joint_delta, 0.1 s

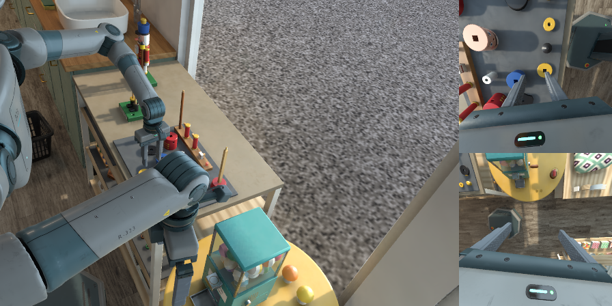R joints 3 116 7 117 118 -87 27, 408 -496 482, 0 0 -100, 0 -100 0, 128. L joints 74 43 -104 112 69 -72 4, 514 213 79, 0 0 -100, -93 -36 0, 51. Torso joints 896. Base. Camera 284 -872 1168, 35 66 -67, 93 -33 16

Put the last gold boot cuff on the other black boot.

R501499500500500500500500 L485421509486488481564500 B500500500
